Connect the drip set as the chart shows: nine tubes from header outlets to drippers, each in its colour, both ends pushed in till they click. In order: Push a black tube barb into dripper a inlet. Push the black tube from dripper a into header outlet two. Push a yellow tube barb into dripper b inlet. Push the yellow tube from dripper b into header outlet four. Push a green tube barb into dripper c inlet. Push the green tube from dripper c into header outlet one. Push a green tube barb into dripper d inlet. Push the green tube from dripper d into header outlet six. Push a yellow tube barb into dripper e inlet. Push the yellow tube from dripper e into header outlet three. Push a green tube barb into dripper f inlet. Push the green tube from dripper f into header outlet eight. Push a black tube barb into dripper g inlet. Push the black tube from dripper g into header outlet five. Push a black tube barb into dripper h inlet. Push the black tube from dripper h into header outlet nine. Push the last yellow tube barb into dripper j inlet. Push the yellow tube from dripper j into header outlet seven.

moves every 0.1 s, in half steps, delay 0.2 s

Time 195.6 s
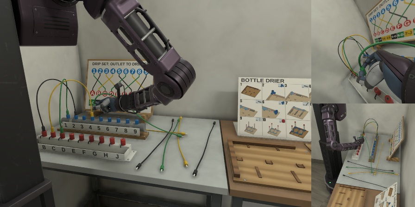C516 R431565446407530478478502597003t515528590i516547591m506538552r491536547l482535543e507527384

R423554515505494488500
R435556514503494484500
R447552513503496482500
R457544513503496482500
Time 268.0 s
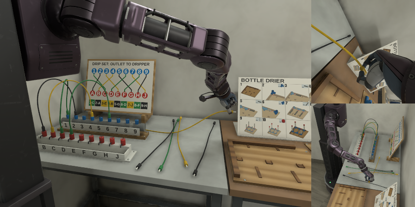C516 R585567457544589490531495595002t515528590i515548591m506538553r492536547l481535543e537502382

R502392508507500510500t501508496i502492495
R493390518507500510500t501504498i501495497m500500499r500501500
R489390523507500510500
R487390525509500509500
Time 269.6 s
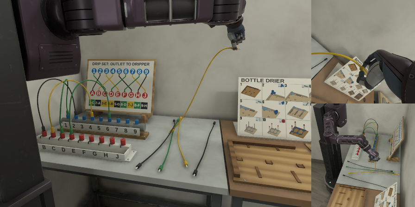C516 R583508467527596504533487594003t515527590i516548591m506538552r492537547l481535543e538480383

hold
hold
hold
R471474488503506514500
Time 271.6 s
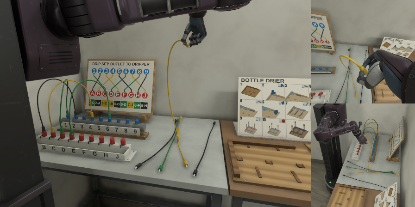C516 R525506447448585499559536572002t515528590i516548591m506538552r492537547l481535543e538476364

R420536495510496539500
R420536495510494539500
R422536497510494539500
R420542499512492537500
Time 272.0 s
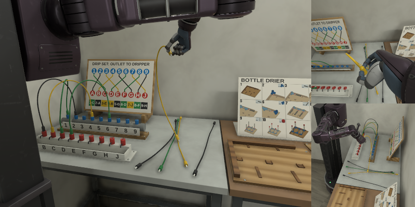C516 R508512447427568503545545577002t515528590i516548591m506538552r492537547l481535543e538481360

R418548499514488533500
R412556499518484529500
R410564501520480525500e503532524
R408570502523478523500e502540538
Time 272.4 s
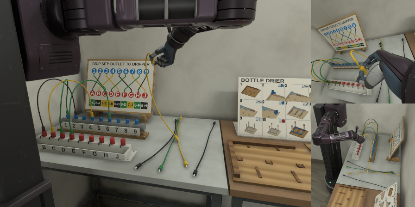C516 R489522446411546501525546585002t515528590i516548591m506538552r492537547l481535543e538486360

R408570502525476520500e501552544
R408572500525476520500
R408572502523476519500
R408574502523478515500
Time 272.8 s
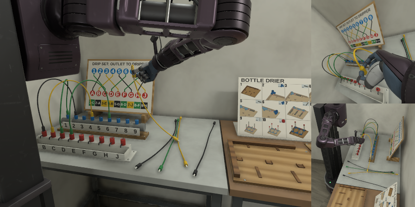C516 R473534446406534493505535593002t516528590i516548591m506538552r492537547l481535543e538497369

R406574502523480509500
R406574502520482501500
R408572502518484495500
R410572501516486493500
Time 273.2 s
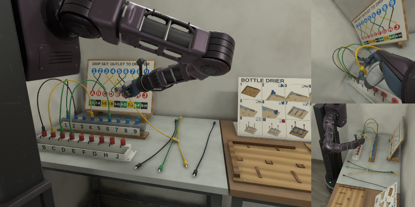C516 R452551446406527481486518597002t516528590i516548591m506538552r492537547l481535543e532515380

R412574503516488493500
R414572503515488491500e453552553
R418570503515488489500
R430570504513490487500
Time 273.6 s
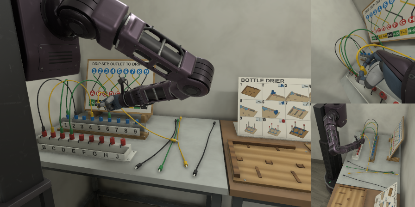C516 R433566447409534476477508597002t516528590i516548591m506538552r492537547l481535543e523529390

R440568508511492485500
R448558509511494485500
R457546511509496485500
R474532508505498490500
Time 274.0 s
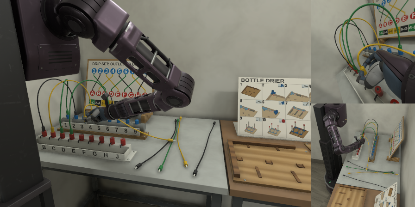C516 R421580448414544473471501596002t516528590i516548591m506538552r492537547l481535543e513537399

R490520503
R498512498t500511495i502489494
R498508500t500507497i501493496
Rt500506498i501494497
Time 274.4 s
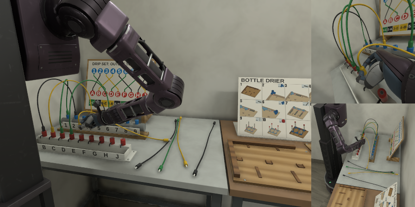C516 R417585449417548474470500595002t516528590i516548591m506538552r492537547l481535543e510538402

hold
hold
hold
R500500500
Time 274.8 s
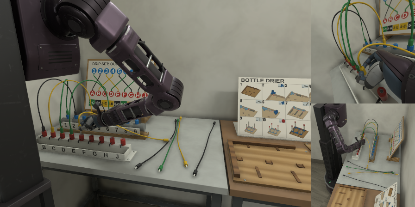C516 R417586449417549474470500595003t515527591i515548591m506538552r492537547l481535543e509539401

R500502500
R500502500
hold
hold
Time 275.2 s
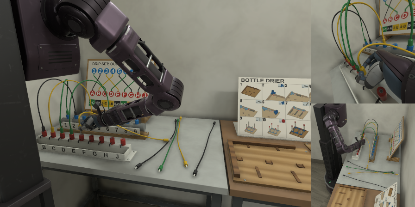C516 R418586449417549474470500595003t515527591i515548591m506538552r492537547l481535543e509539401

hold
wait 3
R496504502504498506500
R498512502509498509500
R500516498506500508500
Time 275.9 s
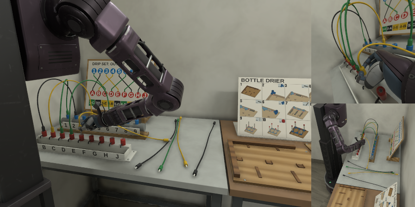C516 R418586449416548474470499595003t515527591i515548591m506538552r492537547l481535543e508541399

R500516500
R498514502
R498514502
R500514498
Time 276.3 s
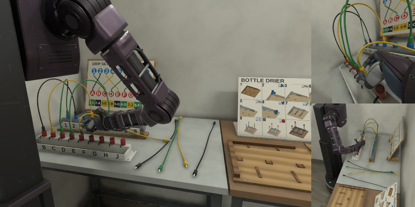C516 R418590449414545475470495595003t516527591i515548591m506538552r492537547l481535543e504546393

R500514498t499508496i502493496
Rt499510496i502491495
Rt499511495i502490494
Rt499512495i501489494
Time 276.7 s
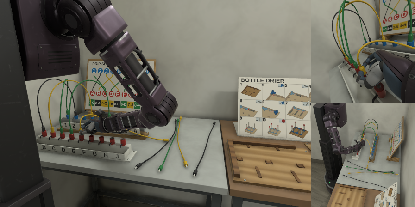C516 R418591449414545475470495595003t516528590i518548591m506538552r492537547l481535543e503547392

R498504500t499513494i499488493
Rt500514493
hold
Rt500513494i503487492
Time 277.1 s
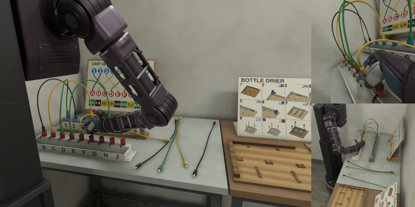C516 R418591449414545475470495595002t516528590i515548591m506538552r492537547l481535543e503547392

hold
hold
R502506494t500515492i503485490m500500501
R504508492t501520489i504481486
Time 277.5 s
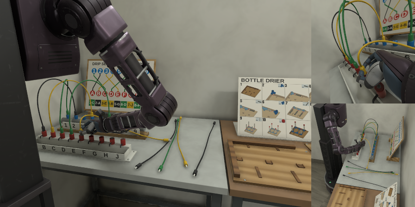C516 R418591449414545475470495595002t516528590i515548591m506538552r492537547l481535543e502547392

R504512492
R502514494i504480485
R502516496
R504518496
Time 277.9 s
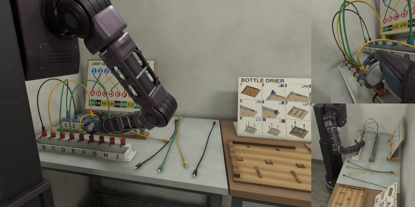C516 R418591448414545475470494595001t516530590i516548592m506538553r492537547l481535543e502548391

R504520496t502519488i504480486
R502518498
R502516498
R502514500
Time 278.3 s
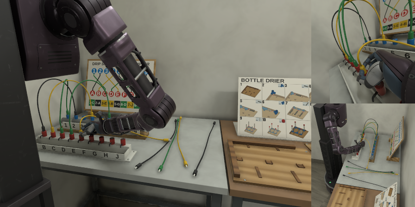C516 R418593448414545475470494595001t517530589i516549592m506538553r492537547l481535543e501549391

hold
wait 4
R500516500
R498518500
hold
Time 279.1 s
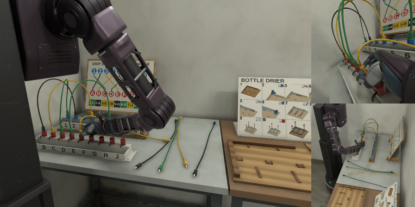C516 R418593448414545475469494595001t518530589i516548592m506538553r492537547l481535543e501549391

hold
hold
R498508502
R498502502
R498500502
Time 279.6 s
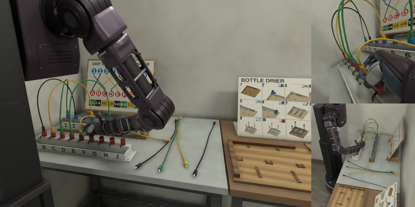C516 R418593448414545475470494595001t518530588i516548591m506538553r492537547l481535543e501549391

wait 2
Rt500515492i503484490
Rt500505498i501494497
Rt500499500i500501500
Rt500497500i499503500
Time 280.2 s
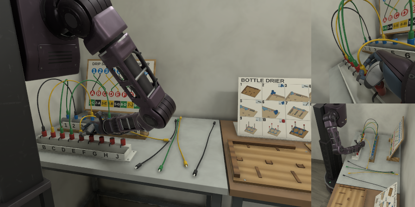C516 R418593449414545475470495595001t517529589i516548592m506538553r492537547l481535543e501549391

Rt500496500i500505500
Rt498493502i499508500m500499504r500498503l501498502
Rt497493502i499506500m500499506r500499503l500499502
Rt498498501i499503500m500499506r500498505l500499503
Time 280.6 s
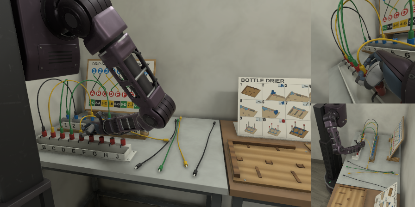C516 R418593449415546475470495595011t516523590i515555592m506537555r492535548l482534544e501549391

Rt499501500m500500505r500499503l500499502
Ri500499500l501498503
Rm500500502r500500502l501499503
Rl501499502
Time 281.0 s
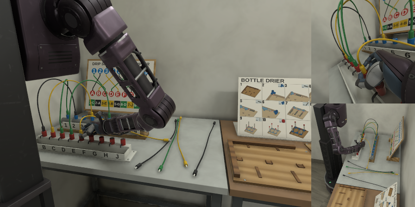C516 R418593449414545475470495595012t514522591i514556592m506537562r492534553l482532548e501549391

Rm500500501r500500502
Rr500500502l500500501
Re489510487
Re478518473
Re470524468
Rl500500501e466524466
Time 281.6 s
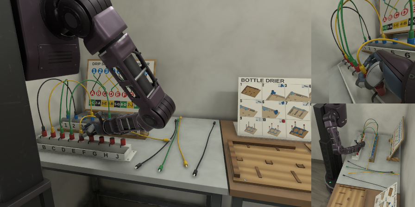C516 R418593449414545475470495595011t514522591i514556592m506537562r492534555l482532549e499550389

Re462524464
R500498500e462522468
R512484501e489508477
R528470500e519492487
